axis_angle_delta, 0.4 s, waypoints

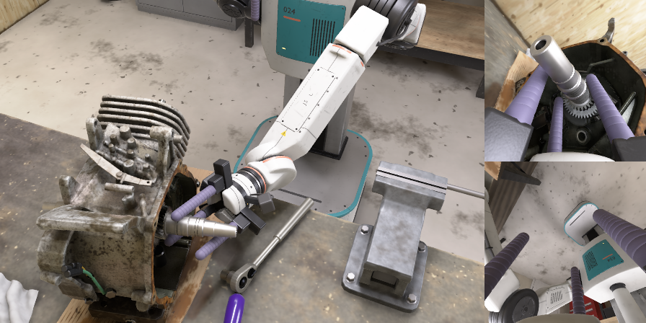R 432 -55 277, 0 0 -100, 0 -100 0, 116. L 937 34 128, 95 -27 16, -22 -23 95, 67. Camera 1301 300 754, -64 -28 -72, -39 92 -1

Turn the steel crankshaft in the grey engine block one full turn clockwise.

right position: 0.0 0.1 0.0
left position: -0.1 0.3 -0.2; rotation: -0.18 0.98 0.00 5.7; gripper: 7.1
